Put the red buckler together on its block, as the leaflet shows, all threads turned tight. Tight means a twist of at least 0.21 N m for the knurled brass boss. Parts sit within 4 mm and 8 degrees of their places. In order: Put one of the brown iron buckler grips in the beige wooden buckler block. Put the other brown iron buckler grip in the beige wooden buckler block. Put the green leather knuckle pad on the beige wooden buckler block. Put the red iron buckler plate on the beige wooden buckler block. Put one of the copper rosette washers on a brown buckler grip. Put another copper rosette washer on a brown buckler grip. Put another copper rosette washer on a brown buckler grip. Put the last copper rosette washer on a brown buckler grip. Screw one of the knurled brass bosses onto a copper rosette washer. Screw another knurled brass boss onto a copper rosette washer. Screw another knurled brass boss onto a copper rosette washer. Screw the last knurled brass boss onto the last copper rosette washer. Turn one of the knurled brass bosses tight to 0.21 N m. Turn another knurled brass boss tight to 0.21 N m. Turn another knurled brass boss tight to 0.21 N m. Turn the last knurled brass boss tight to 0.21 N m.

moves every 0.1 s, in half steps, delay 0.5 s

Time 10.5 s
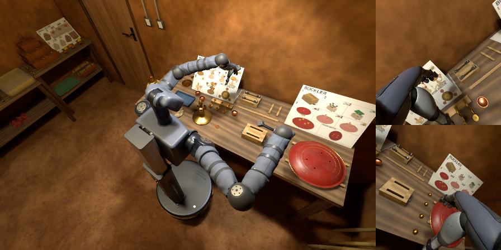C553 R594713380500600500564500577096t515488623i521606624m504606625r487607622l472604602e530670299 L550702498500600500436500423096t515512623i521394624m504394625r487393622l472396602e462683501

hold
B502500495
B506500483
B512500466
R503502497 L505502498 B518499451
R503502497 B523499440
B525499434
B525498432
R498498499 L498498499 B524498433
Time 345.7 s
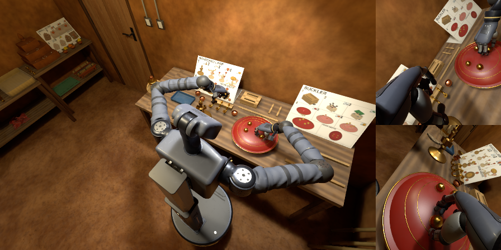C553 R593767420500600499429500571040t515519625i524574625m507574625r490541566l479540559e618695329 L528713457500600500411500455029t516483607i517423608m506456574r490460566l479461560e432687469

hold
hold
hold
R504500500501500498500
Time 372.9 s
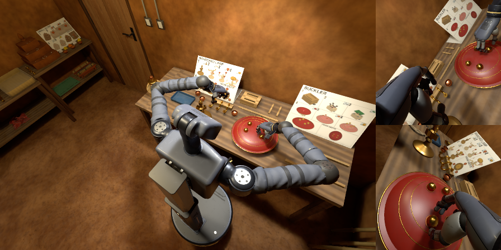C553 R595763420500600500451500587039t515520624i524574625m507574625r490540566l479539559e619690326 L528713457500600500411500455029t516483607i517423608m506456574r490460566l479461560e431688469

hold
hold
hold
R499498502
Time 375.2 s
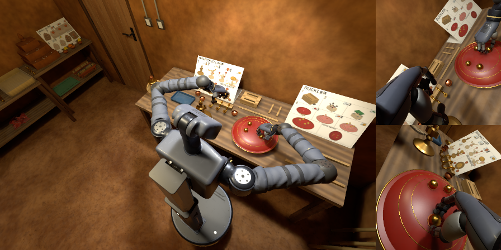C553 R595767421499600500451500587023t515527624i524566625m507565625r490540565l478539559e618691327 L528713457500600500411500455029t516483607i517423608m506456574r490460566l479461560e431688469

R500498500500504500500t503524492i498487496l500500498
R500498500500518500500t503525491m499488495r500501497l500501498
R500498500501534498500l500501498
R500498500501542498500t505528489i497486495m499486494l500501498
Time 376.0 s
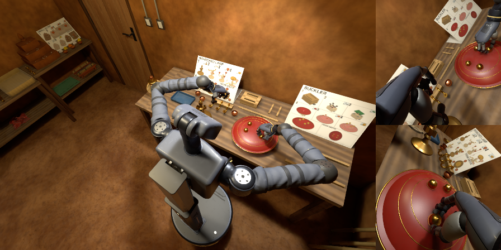C553 R595767420499600500456500590021t514528624i524565625m506565625r490540558l479540553e619690327 L528713457500600500411500455029t516483607i517423608m506456574r490460566l479461560e431688469

R500498500498544499500t514529489
R499498502500544500500
R500498500502542501500t517529489i497485495r499501500
R502498501500528500500
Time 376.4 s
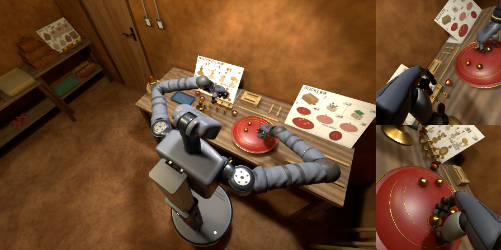C553 R595767420500600500485500599020t509529624i524564625m506564625r490541557l478542551e618686326 L528713457500600500411500455029t516483607i517423608m506456574r490460566l479461560e431688469

R504498502500512500500
Rt517530488m500485493
Ri496484494m500489495
R496500500500504500500e500494504
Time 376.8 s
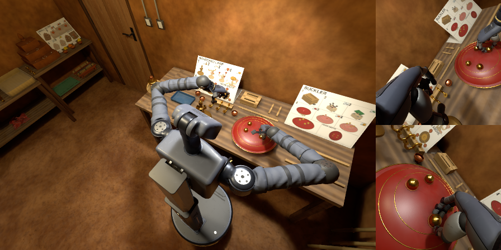C553 R594767420500600500516500599019t507529623i525563625m505564625r490543556l478541551e619689326 L528713457500600500411500455029t516483607i517423608m506456574r490460566l479461560e431688469

R495500502500518500500
R494500504500530500500
R494500504500524500500
Rt517530487m500490495
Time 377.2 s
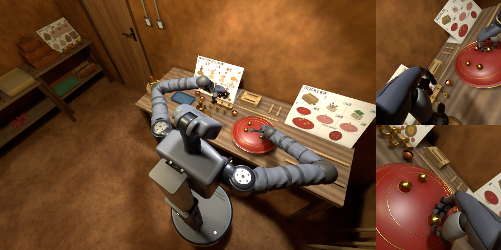C553 R595767420500600501528500596018t511529624i525564625m505561624r490543556l478541551e619691326 L528713457500600500411500455029t516483607i517423608m506456574r490460566l479461560e432688469

hold
hold
R495498502499518502500t519531487i496483493
R495498502499532502500
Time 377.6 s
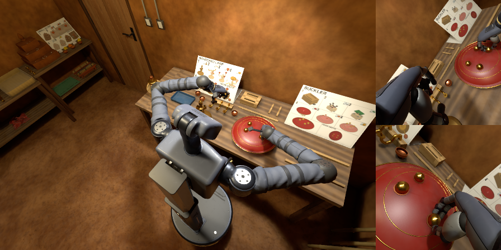C553 R595767420500600501539499592018t510529624i525564625m505561624r490543556l478541551e618691328 L528713457500600500411500455029t516483607i517423608m506456574r490460566l479461560e432688469

R494500504500526500500
Rt518530487i496481493m500497499
R489498506
hold
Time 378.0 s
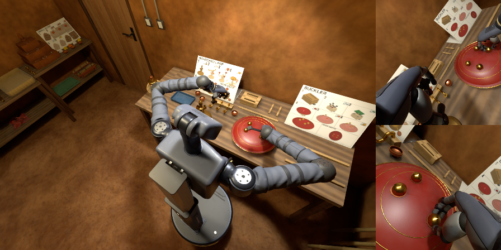C553 R595767420501600501543499590018t510529623i525564625m506561624r490543556l478541551e618692329 L528713457500600500411500455029t516483607i517423608m506456574r490460566l479461560e431688469

R499500502500500500500
Rm500499500
hold
Rt514527488i498482493m500497498
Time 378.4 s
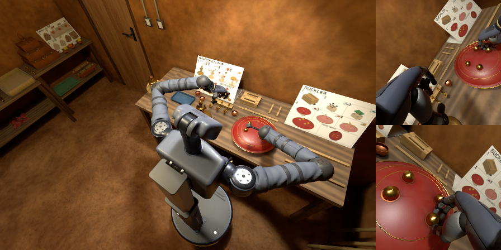C553 R596767420501600501557499582015t512530623i524564625m505556622r490543556l478541551e618693331 L528712457500600500411500455029t516483607i517423608m506456574r490460566l479461560e432688469

hold
hold
Rt509520493i499486496m500499500
Rt503507498i500495499m500501501
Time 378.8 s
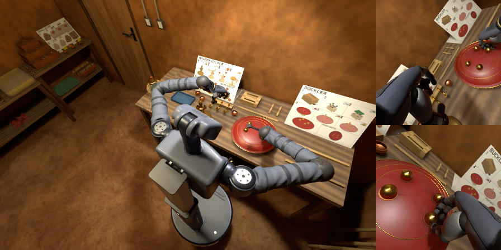C553 R597767419502600500557499582013t516531623i523564625m505555622r490543556l478541551e618693330 L528712457500600500411500455029t516483607i517423608m506456574r490460566l479461560e431688469

Rt500499500i500501500m500502501
Rt501498500i500502500m500504501
Rt502498500i500503500m500505501
Rt503497500i500504500m500505501
Rt503492500i500508500m500515503r500498503l500499501
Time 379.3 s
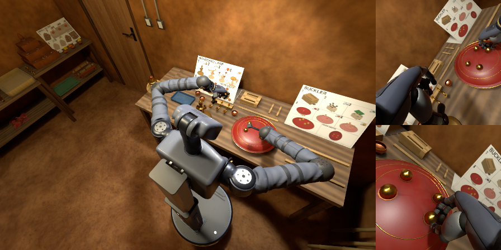C553 R597767419502600500557499582011t517532623i523564625m505552620r490543556l478541551e618693330 L528712457500600500411500455029t516483607i517423608m506456574r490460566l479461560e431688469

R496500500t503491500i501505500m501514503r500499503l501498505
Ri501503500m501512503r500498506l500499504
Rt499498501r500499503l500499503
Rt499501501m500503501r500500502l500500502
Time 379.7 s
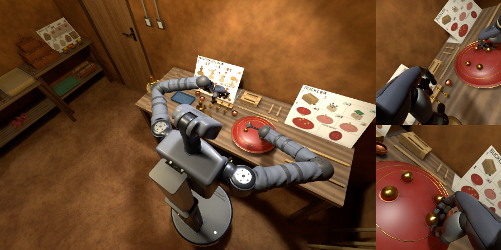C553 R597767420501600501557499582019t513527624i523567625m505556621r490543556l478541551e618693331 L528713457500600500411500455029t516483607i517423608m506456574r490460566l479461560e431688469

Rr500500502
Rl501500502
Rt499501500r500500502
Rr500500502l500500502
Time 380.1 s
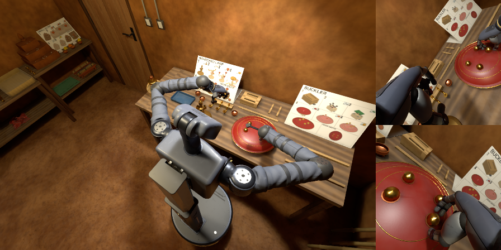C553 R596767420501600501557499582038t517518624i523573625m506571624r490542560l478540555e618693331 L528713457500600500411500455029t516483607i517423608m506456574r490460566l479461560e431688469

Rr500500502l500500502
hold
Rr500499501
R500500500499500502500
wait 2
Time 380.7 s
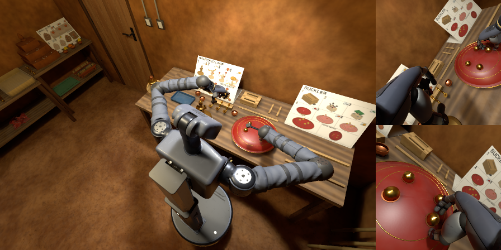C553 R596767420501600500557499582038t515520625i524573625m506573625r490541565l478539559e618693331 L528713457500600500411500455029t516483607i517423608m506456574r490460566l479461560e431688469

hold
R495500502500486500500
R489500504500472500500
R492500503500462500500
R497500501500454500500
R498500499500448500500e503478484
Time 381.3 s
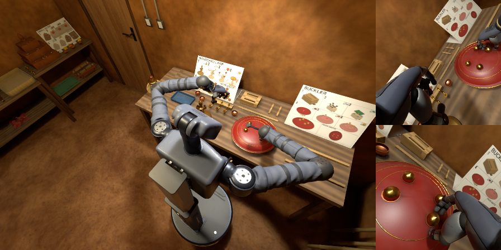C553 R596767420500600500557500582038t515520625i524573625m506573625r490540566l478539559e618693331 L528713457500600500411500455029t516483607i517423608m506456574r490460566l479461560e431688469

R497500501499442502500
R497500501499442502500
R497500501502444501500
R497500501502450501500
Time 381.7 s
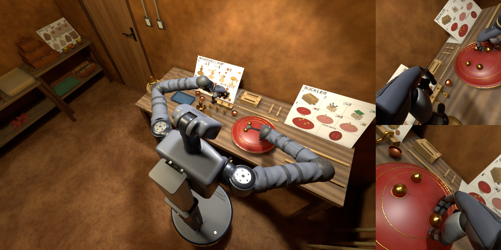C553 R594767421500600500541500591038t515520625i524573625m506573625r490540566l478539559e618692329 L528713457500600500411500455029t516483607i517423608m506456574r490460566l479461560e431688469

R499500502500456500500
R499498502500464500500
R497500501500474500500
R498500499500486500500
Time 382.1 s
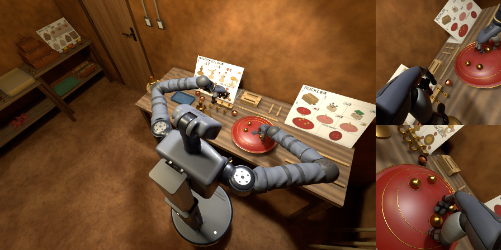C553 R594767421500600499501501600038t515520625i524573625m506573625r490540566l478539559e619687327 L528713457500600500411500455029t516483607i517423608m506456574r490460566l479461560e431688469

R498500499500494500500
hold
hold
R506500496
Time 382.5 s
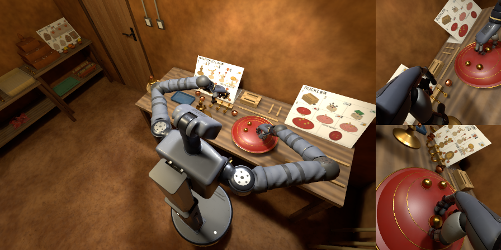C553 R594767421500600500469500595038t515520625i524573625m506573625r490540566l478539559e618686328 L528713457500600500411500455029t516483607i517423608m506456574r490460566l479461560e431688469

R509502495t500505500i500496500m500496500
R506502496t500506500i500495500m500495500
Rt500506500i500495500m500495500
Rt500505500i500495500m500495500
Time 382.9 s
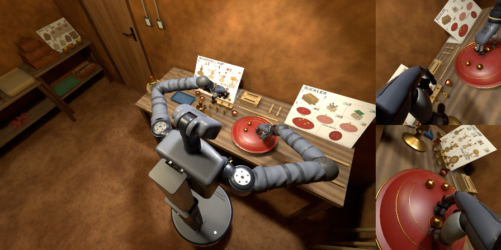C553 R593767421500600500463500593038t515520625i524573625m506573625r490540566l478539559e618687328 L528713457500600500411500455029t516483607i517423608m506456574r490460566l479461560e431688469

Rt500505500i500495500m500495500
Rt500505500i500497500m500495500
R501500498t501516495i499493498m500493497r500500499l501500499
Rt503532487i498485495m499485493r500500497l501500497
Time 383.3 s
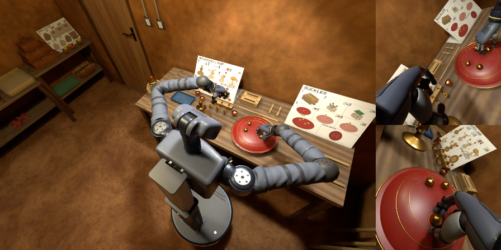C553 R595767420500600500463500593030t515524625i524569625m506569625r490540566l478539559e618688327 L528713457500600500411500455029t516483607i517423608m506456574r490460566l479461560e431688469

Rt506543478i497478492m499478489
Rt506541479i497479492r500500497
Rt507541479i496477491m499476488r500500497l501500498
Rm499475488l501501498
Rr500500497l500500498
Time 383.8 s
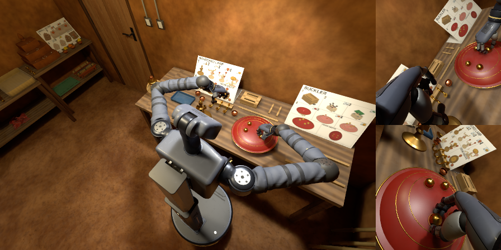C553 R595767421500600500463500593023t515528625i524566626m506567626r490540565l479539559e618687327 L528713457500600500411500455029t516483607i517423608m506456574r490460566l479461560e431688469

R504500502498504499500r500501497l500500498
R504500502500520500500e498482508
R504500502500534500500t509541479r500501498l500501498
R502500501498542499500
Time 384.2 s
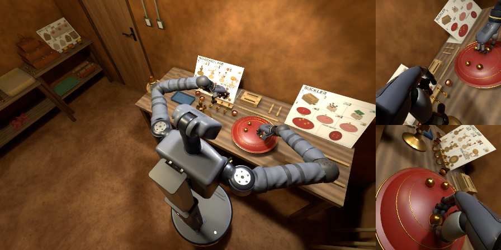C553 R594767420500600500462500593021t513530624i524565625m504567626r490540561l479540556e618688327 L528713457500600500411500455029t516483607i517423608m506456574r490460566l479461560e431688469

R502500501498544499500
R504500500498544499500t513541479r500501498l500501499
R506500501498544499500t513542478i498480492
R507500499498544499500
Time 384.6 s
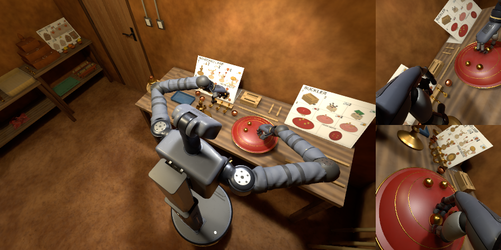C553 R594767420499600501471499596021t512530624i523565625m504567626r490541558l479540553e618686327 L528712457500600500411500455029t516483607i517423608m506456574r490460566l479461560e431688469

R506500501498542499500t516541479m501474487r499502499
R506500501498528499500
Rt519540479l500500499
hold
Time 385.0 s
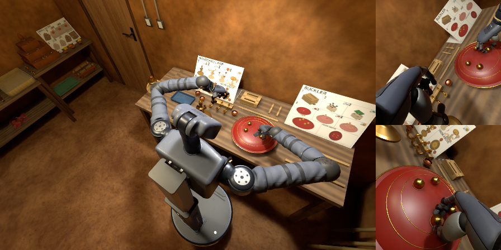C553 R594767420499600501501499600020t508530624i523563625m504568626r490542557l478541552e618685327 L527713457500600500411500455029t516483607i517423608m506456574r490460566l479461560e431688469

Rt520541479i494481492
R500500500500500500500
Rt521541478i493480491m500474486
hold
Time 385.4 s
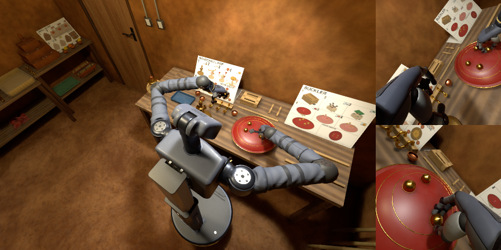C553 R594767421499600501523499597018t506531623i527561625m505568626r490543556l478542551e619689327 L528713457500600500411500455029t516483607i517423608m506456574r490460566l479461560e431687469

Rt522542477
hold
hold
Rt517533486i497484494m507479490
Rt507512497i499495498m503493498
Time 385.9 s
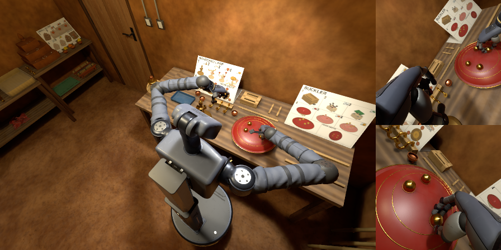C553 R594767420499600502522498597018t507531623i526562625m504568626r489543555l478542551e619689326 L528713457500600500411500455029t516483607i517423608m506456574r490460566l479461560e431687469

R506500501t499499500i500501500m499500500
Rt498498500i499501500m496502500
Rt499497500i499503500m497504500
Rt500497500i499503500m498505500
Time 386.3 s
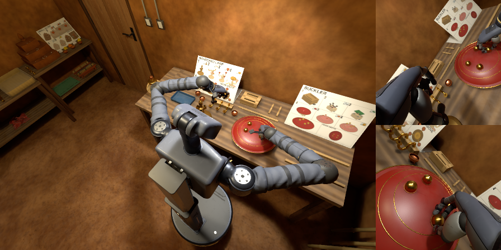C553 R593767421499600502521498598019t507531623i524562625m498567625r489543555l478542551e619689326 L528713457500600500411500455029t516483607i517423608m506456574r490460566l479461560e431687469

Rt504489500i500509500m502509500r500498504l501499504
Rt506492501i500509500m505508500r500499504l500499503
Ri500505500m505505500r500498507l501498506
Rt504500500m506503500r500500504l500499503
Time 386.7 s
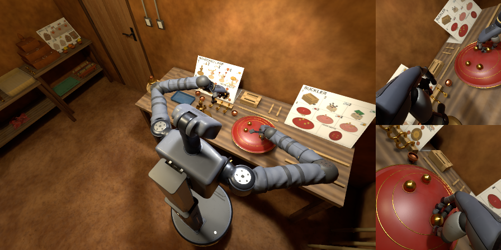C553 R594767421499600502523499597022t507528624i524565625m499567626r489543555l478542551e619689327 L528713457500600500411500455029t516483607i517423608m506456574r490460566l479461560e431687469

Rm505502500r500500503
Rm503499500r500500502l501500502
Rm501496500r500500502l501500502
hold
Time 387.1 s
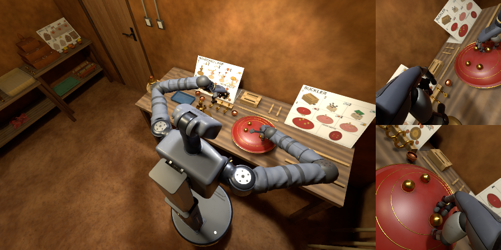C553 R594767421499600501523499597040t511520624i524573625m500576626r490542559l478541553e619689327 L528713457500600500411500455029t516483607i517423608m506456574r490460566l479461560e431687469

Rm500497500r500499501l500500502
Rr500499501
hold
Rr500499501
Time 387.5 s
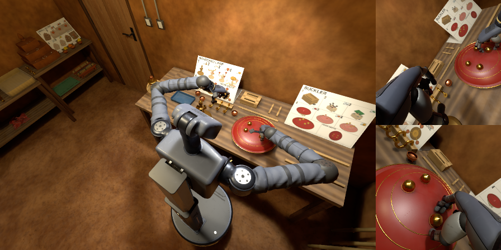C553 R594767421499600501523499597041t514520624i524574625m506578626r490542563l478539557e619689327 L528713457500600500411500455029t516483607i517423608m506456574r490460566l479461560e431687469

hold
hold
hold
hold
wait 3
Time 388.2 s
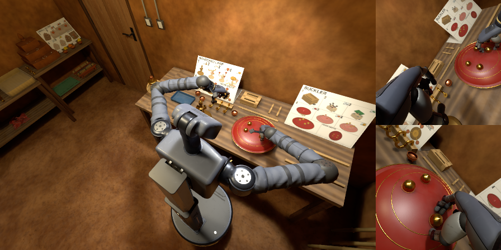C553 R594767421499600501523499597039t514520624i524574625m506574626r490540566l478539560e619689327 L528713457500600500411500455029t516483607i517423608m506456574r490460566l479461560e431687469

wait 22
R498478499498502499500
R496454498496504498500
R486434496498502499500
R474424495e498462495
R463418494e497456497
R459416494e496458500
R459424494e495464502
R465434495e494464504
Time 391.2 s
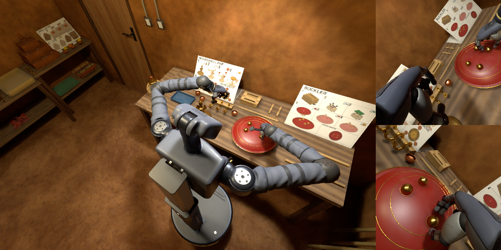C553 R594761420500600500525500597039t514520624i524574625m506574626r490540566l478539560e619687326 L528713457500600500411500455029t516483607i517423608m506456574r490460566l479461560e431687469

R473448496e496476505
R479460497e497482503
R489478499 L500500500
R496494498
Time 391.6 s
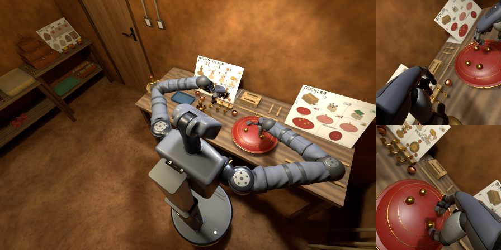C553 R586743419500600500525500597039t514520624i524574625m506574626r490540566l478539560e618679325 L528713457500600500411500455029t516483607i517423608m506456574r490460566l479461560e431688469

R500500500
hold
hold
hold
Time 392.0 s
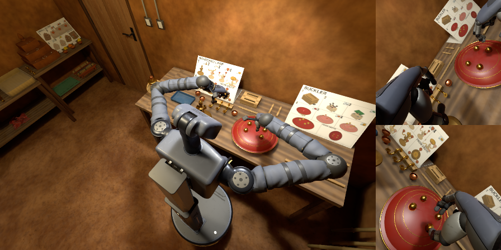C553 R580733418500600500525500597039t514520624i524574625m506574626r490540566l478539560e617673326 L528713457500600500411500455029t516483607i517423608m506456574r490460566l479461560e431687469

hold
hold
hold
hold
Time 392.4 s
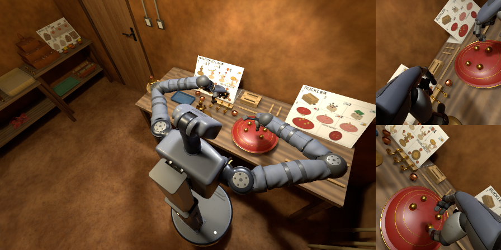C553 R580733418500600500525500597039t514520624i524574625m506574626r490540566l478539560e617672326 L528712457500600500411500455029t516483607i517423608m506456574r490460566l479461560e431688469

hold
hold
hold
hold
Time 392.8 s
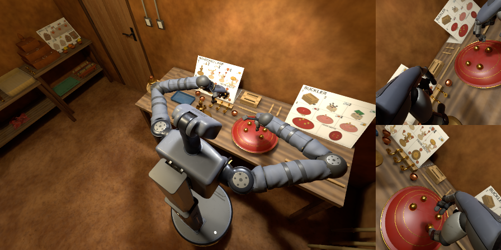C553 R580733418500600500525500597039t514520624i524574625m506574626r490540566l478539560e617672326 L528713457500600500411500455029t516483607i517423608m506456574r490460566l479461560e431688469

done
